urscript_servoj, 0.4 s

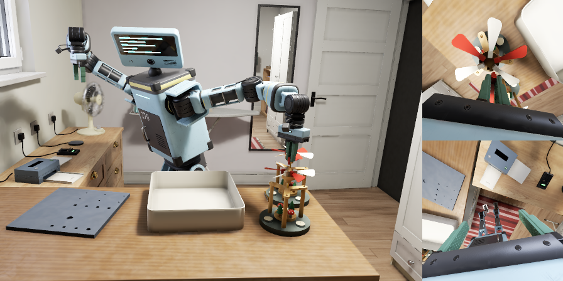R joints 138 28 -78 89 -60 114 -109, 412 -132 490, 0 0 -100, 0 -100 0, 110. L joints 83 138 -87 65 113 -85 114, -104 801 266, 1 0 -100, 13 -99 0, 10. Torso joints 474. Base. Camera 871 1632 666, -56 -78 -27, -82 58 3
servoj([2.4153, 0.4882, -1.3658, 1.5620, -1.0515, 1.9976, -1.9035]) # right
rq_move(0) # right
servoj([1.4459, 2.4021, -1.5245, 1.1284, 1.9716, -1.4854, 1.9840]) # left
rq_move(232) # left
set_torso([0.474])
set_base([0.000, 0.000, 0.0000])

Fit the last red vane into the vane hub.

servoj([1.4752, 2.3653, -1.5735, 1.0647, 1.9611, -1.4592, 2.0117]) # left
rq_move(255) # left
set_base([0.000, 0.000, 0.0003])
